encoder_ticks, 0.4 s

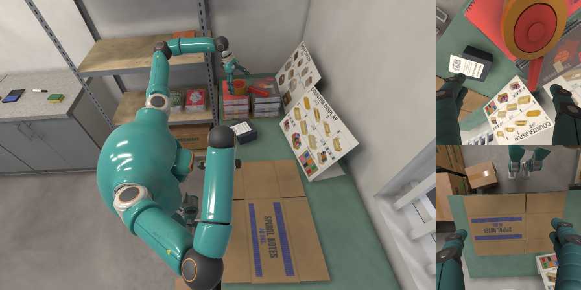R joints 104 67 -47 117 120 -111 -7, 332 -167 354, 0 0 -100, 0 100 0, 126, tips 0 -75 146, 12 74 147, -12 74 147. L joints 85 115 -70 102 -67 69 53, 429 496 275, 38 -12 -92, 68 71 19, 126, tips 0 75 145, 12 -74 147, -12 -74 147. Torso joints 474. Base. Camera 353 -531 1015, -6 63 -78, 100 -1 -9
3228,2806,1510,3384,3415,785,1968,126,0,-75,146,12,74,147,-12,74,147,3013,3352,1250,3211,1287,2828,2647,126,0,75,145,12,-74,147,-12,-74,147,474,0,0,2048

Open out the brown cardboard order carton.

3228,2806,1510,3385,3416,785,1968,126,0,-75,146,12,74,147,-12,74,147,3031,3245,1312,3291,1221,2894,2596,126,0,75,145,12,-73,147,-12,-74,147,474,0,0,2048
